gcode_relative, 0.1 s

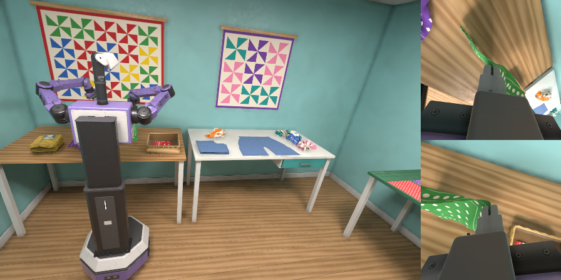R 612 -114 372, 72 13 -68, 37 -90 22, 2. L 637 190 374, 26 -30 -92, 61 -69 39, 2. Base. Camera -1321 -349 881, 89 -24 -39, -22 -97 9

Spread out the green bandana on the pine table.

T1 G91 G1 X7.1 Y-0.1 Z4.4 A-0.1 B-0.6 C0.5 S0.0
T2 G91 G1 X5.7 Y0.5 Z4.4 A-0.1 B-0.1 C0.3 S5.0
